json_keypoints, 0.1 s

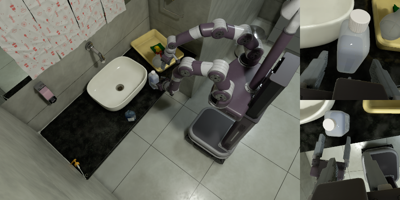R 497 154 259, 14 12 -98, -2 -99 -12, 50. L 523 219 117, 79 -23 -57, -28 -96 -1, 80. Camera -66 916 1442, 35 -35 -87, -78 -63 -6
{"right": {"points": [480.2, 139.7, 377.2, 497.6, 188.3, 263.4, 495.8, 118.7, 255.0]}, "left": {"points": [428.1, 246.6, 186.1, 508.5, 171.4, 117.0, 536.8, 267.3, 117.9]}}

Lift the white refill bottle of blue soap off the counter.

{"right": {"points": [480.3, 139.8, 377.0, 509.6, 186.5, 264.7, 484.4, 122.1, 253.3]}, "left": {"points": [449.2, 237.8, 170.7, 530.1, 163.1, 101.7, 557.8, 259.2, 102.6]}}
